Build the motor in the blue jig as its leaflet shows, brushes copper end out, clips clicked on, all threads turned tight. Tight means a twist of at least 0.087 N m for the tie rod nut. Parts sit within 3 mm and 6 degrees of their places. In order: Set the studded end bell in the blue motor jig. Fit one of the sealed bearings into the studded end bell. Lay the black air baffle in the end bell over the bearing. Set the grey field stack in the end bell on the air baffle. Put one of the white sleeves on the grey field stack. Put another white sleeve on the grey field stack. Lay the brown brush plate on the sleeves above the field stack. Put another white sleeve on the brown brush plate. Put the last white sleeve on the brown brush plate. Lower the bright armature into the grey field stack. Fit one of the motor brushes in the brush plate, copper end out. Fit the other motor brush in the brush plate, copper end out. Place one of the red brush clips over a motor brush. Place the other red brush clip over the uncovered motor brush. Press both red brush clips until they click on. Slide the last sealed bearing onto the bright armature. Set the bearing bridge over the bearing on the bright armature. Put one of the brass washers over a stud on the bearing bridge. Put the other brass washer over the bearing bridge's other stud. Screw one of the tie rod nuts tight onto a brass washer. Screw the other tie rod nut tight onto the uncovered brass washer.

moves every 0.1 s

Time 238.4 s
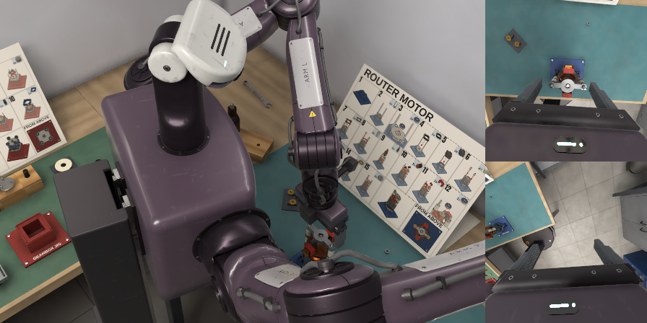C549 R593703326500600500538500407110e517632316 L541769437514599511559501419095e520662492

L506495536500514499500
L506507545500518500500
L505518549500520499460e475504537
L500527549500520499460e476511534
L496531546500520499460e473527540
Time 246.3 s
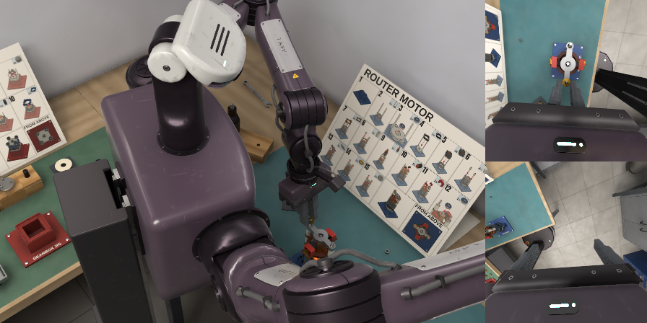C549 R593703326500600500538500407110e518632316 L534770442513598484422500438016e504681521

L498504501e500500501
L499505501e501500500
L499505501
L499505501500500500500
L499504501
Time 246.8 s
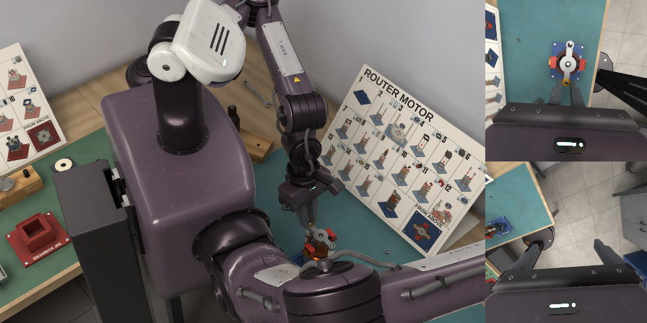C549 R593703326500600500538500407110e518632316 L534773442513598484422500438016e504682521

hold
hold
hold
L498500501500500500511
hold
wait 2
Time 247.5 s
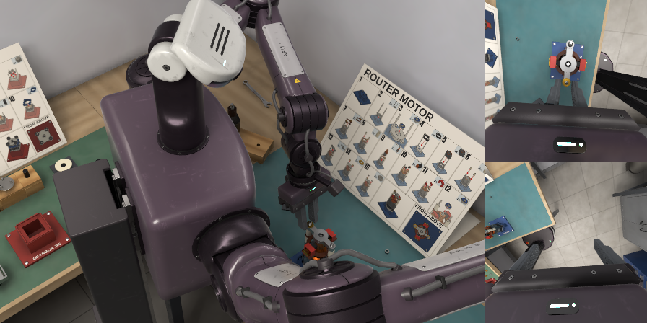C549 R593703326500600500538500407110e518632316 L533774443513598483422500438027e504682521

L499499501
hold
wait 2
L498496500
L498491501
L498486504500498500500
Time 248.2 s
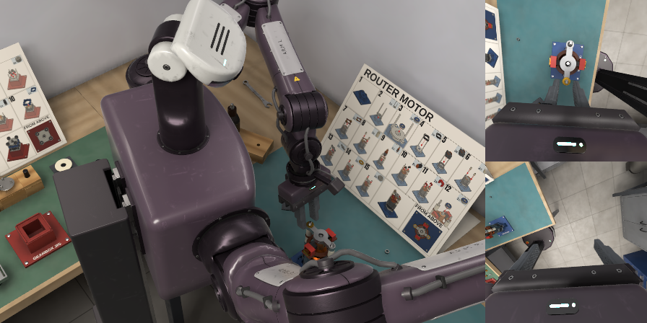C549 R593703326500600500538500407110e518632316 L533772443513598483421500438027e504681521

L498485508500496500500
L497493518500491500500
L496504529500486500500
L496518536500483500500
L495530538500481500497
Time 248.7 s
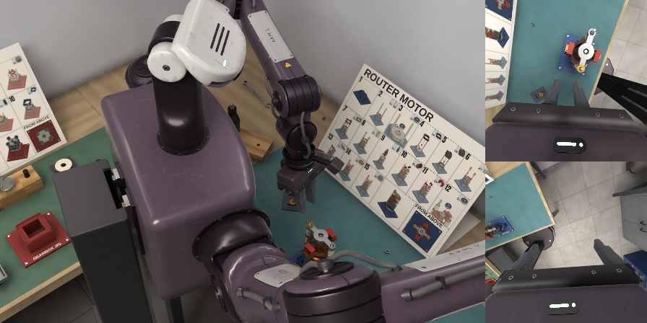C549 R593703326500600500538500407110e518632316 L533772454516598486436500423027e494682529

L495537539500480500500
L496538538500481500500e474518513
L495538537500481500500e475515509
L495538537501481499500
L496536535501482499500
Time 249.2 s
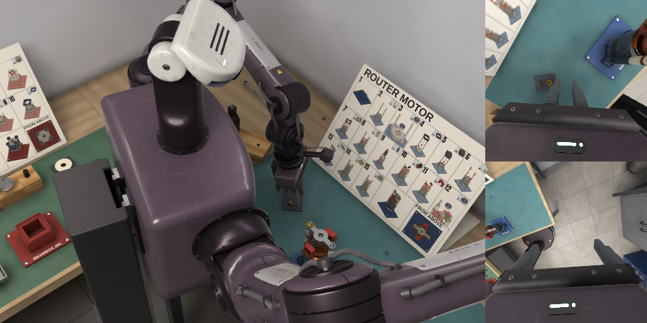C549 R593703326500600500538500407110e518632316 L531793475519598493468500405024e479692535

L496532532500484500500
L497524524500488500500
L498515514500493499500
L498506507
L498501502500499500500
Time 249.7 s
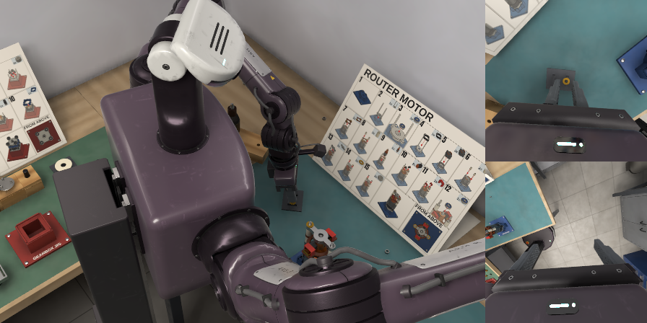C549 R593703326500600500538500407110e518632316 L530805486520598497487500401024e473697537

hold
L500499499
L500500499
L500505499
L499509499
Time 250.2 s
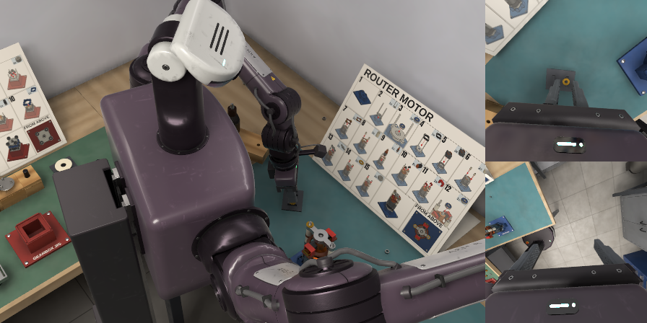C549 R593703326500600500538500407110e518632316 L530806486520598497487500401024e474698537

L499510499
L499509499
L499505500
hold
hold
hold
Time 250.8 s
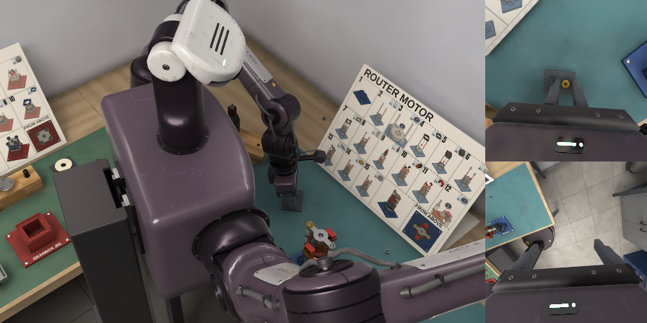C549 R593703326500600500538500407110e518632316 L530809486520598497487500401024e475699536

L499502500
L499504500
L498504501
L499504501
L499502500500500499500
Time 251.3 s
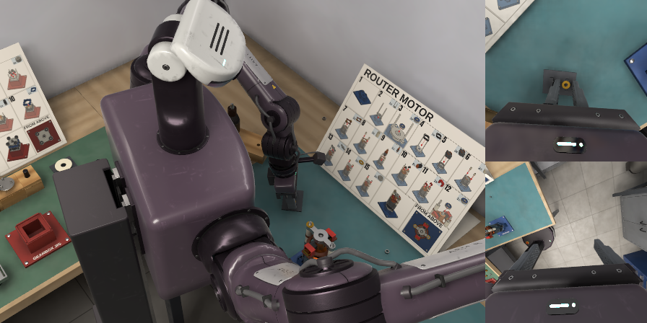C549 R593703326500600500538500407110e518632316 L530812486520598497487500401024e475700536

L499500500
hold
hold
L499500500500500500477
hold
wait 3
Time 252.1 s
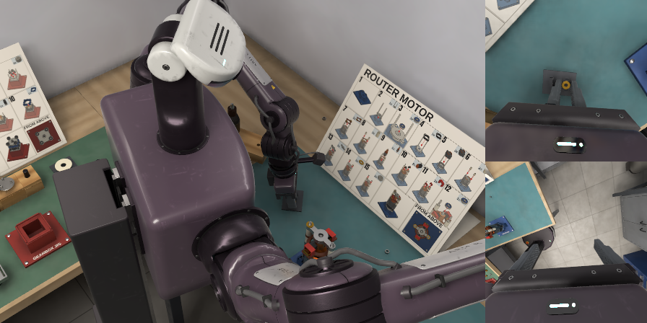C549 R593703326500600500538500407110e518632316 L530812486521598497487500401017e475701536

hold
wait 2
L499494500
L499487499500501500500
L501478493500504500500e504488500
L503470484500507500500
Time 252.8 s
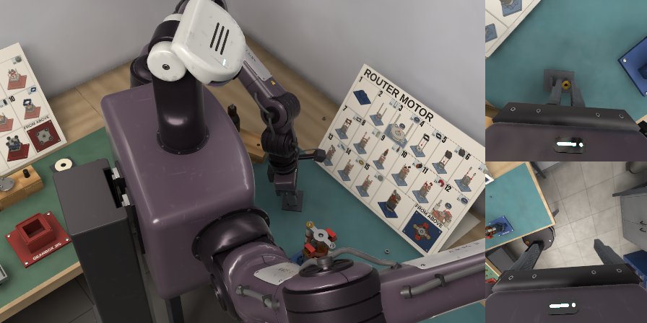C549 R593703326500600500538500407110e518632316 L530806485521598496484500401016e475698536

L506464474500510500500
L507461466500514500500
L508459463501516500500
L509458461500516500500
L509459461500516501500
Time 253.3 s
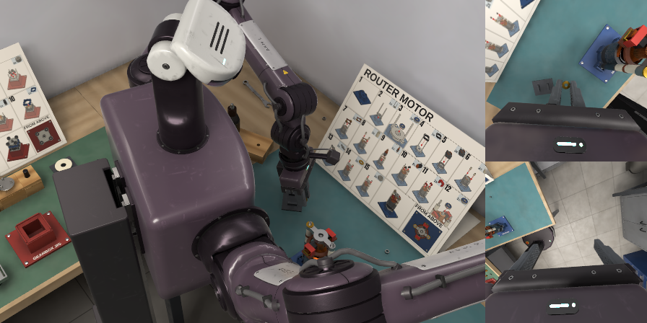C549 R593703326500600500538500407110e518632316 L535785467520598492460500409016e487690533

L508460461500517501500e534475481
L509462460500517500500e532476480
L509467458500518500500e532481477
L509481457500518500500e534490473
L510494459500518500500e532495472
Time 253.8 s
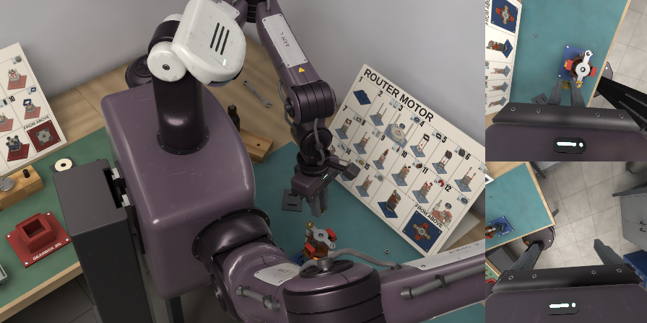C549 R593703326500600500538500407110e518632316 L540767444515598486432501427016e506679520

L507502469499514500500
L504505480499509500500
L501504491
hold
hold
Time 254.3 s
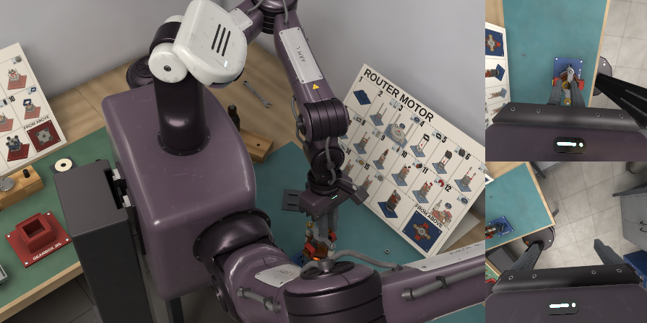C549 R593703326500600500538500407110e517632316 L543769433513598484422500438016e513679512

hold
hold
hold
L501500492
L504500485500500499500
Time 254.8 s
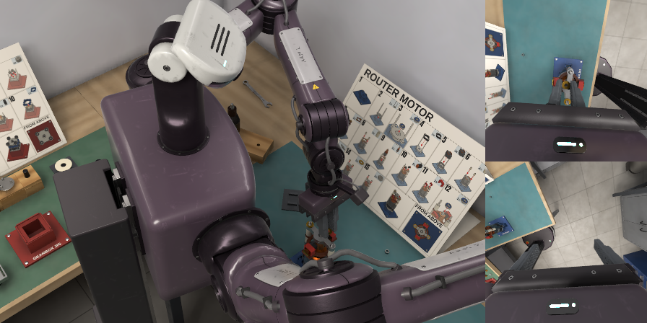C549 R593703326500600500538500407110e518632316 L543769432513598484422500438016e514680511

L504501486
L503502489
L501502494
hold
hold
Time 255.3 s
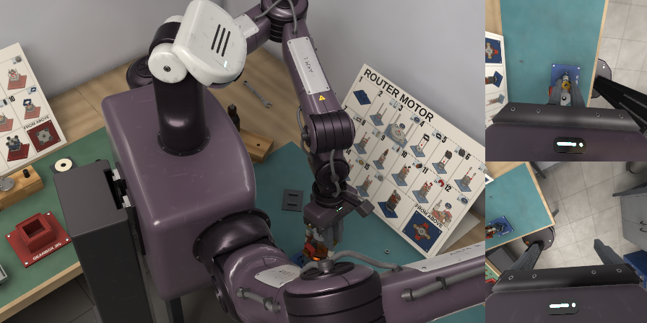C549 R593703326500600500538500407110e517632316 L545770427513598484422500438016e517680507

hold
hold
hold
L499500501
L499502501
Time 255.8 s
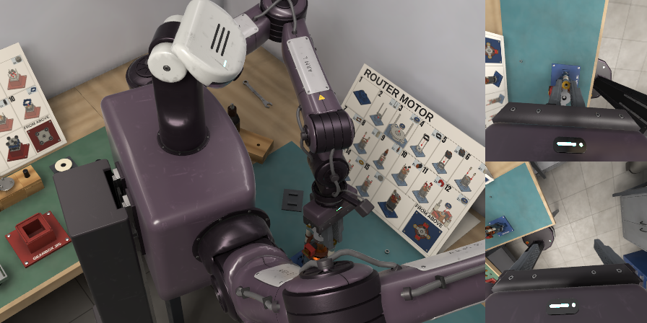C549 R593703326500600500538500407110e517632316 L545770427513598484422500438016e517680507

L498504501
L498505501
L499505501
L499505501
L498504501
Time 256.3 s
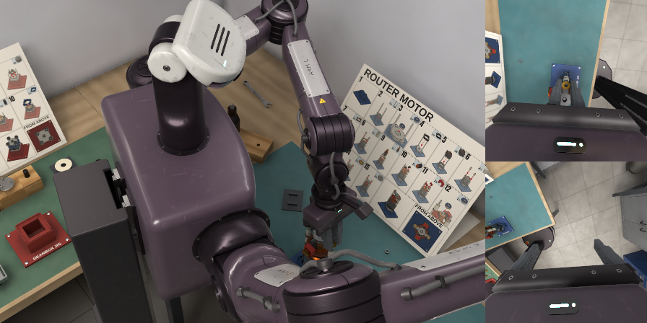C549 R593703326500600500538500407110e517632316 L545772427513598484422500438016e518682507

hold
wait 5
L498499502
hold
hold
L499499501500500500511
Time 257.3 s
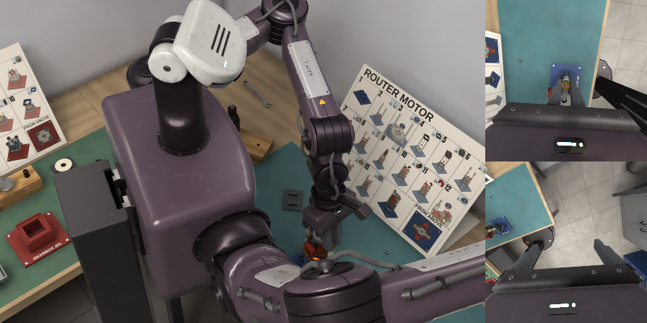C549 R593703326500600500538500407110e517632316 L545773428514598484422500438016e517682507

hold
hold
hold
hold
hold
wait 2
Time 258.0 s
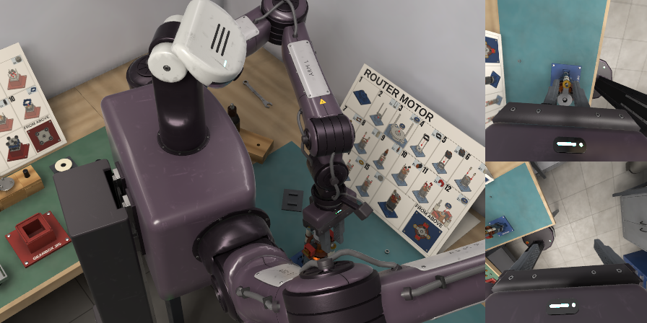C549 R593703326500600500538500407110e518632316 L545773428513598484422500438027e518682507

hold
L498500500
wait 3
L499496501
L499491501
L500486501500499500500
L503484503500496501500
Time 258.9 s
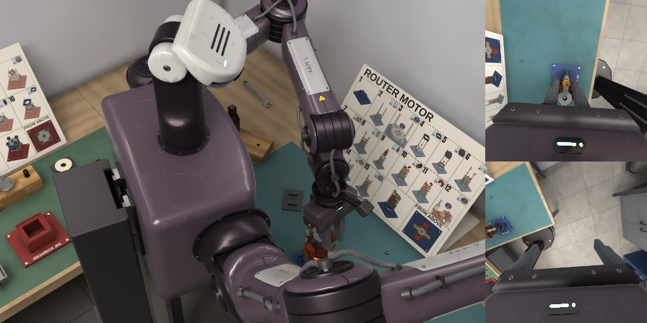C549 R593703326500600500538500407110e517632316 L545770428513598484422500437027e517681507

L510486507501489502500
L518493511502482502500
L524506514503476503500
L528519517503473504500
L529529518502472504500
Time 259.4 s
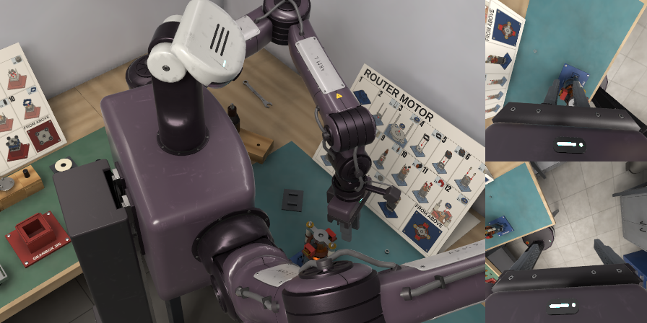C549 R593703326500600500538500407110e518632316 L557770434512599492449500414027e519681504

L528536517502472504500
L528538517501472504500
L528538517501472504500
L528539517501473504500
L527538516500473503500
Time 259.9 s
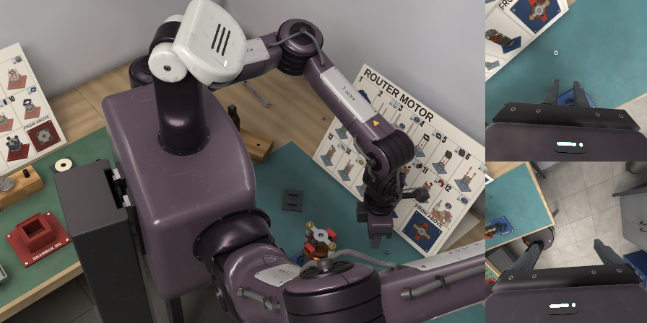C549 R593703326500600500538500407110e517632316 L573791443505600500501500400027e525695495

L526536515499474503500
L523532514499477503500
L516523511500484502500
L510513507500490501500
L504505503
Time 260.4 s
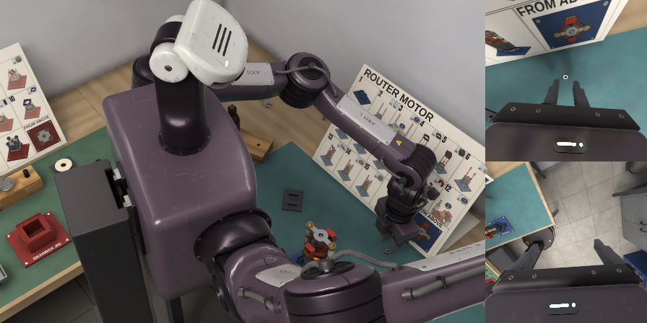C549 R593703326500600500538500407110e517632316 L585807449499600500537500407027e527706484

L499501501500499499500
hold
hold
L499500501500496500500
L499502501500491500500
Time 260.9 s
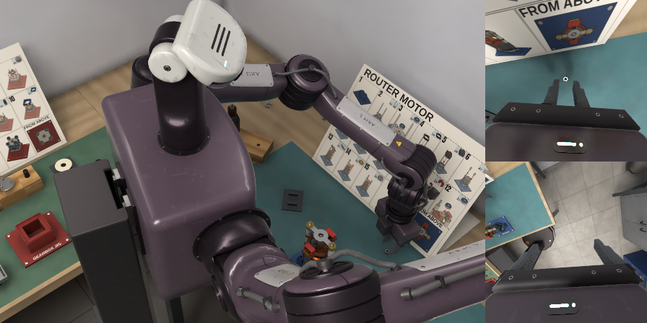C549 R593703326500600500538500407110e517632316 L585807449500600500540500408027e527707483

L499506501500486500500
L498508501500482500500
L498510501500483500500
L498510501500486499500
L498508501500492499500
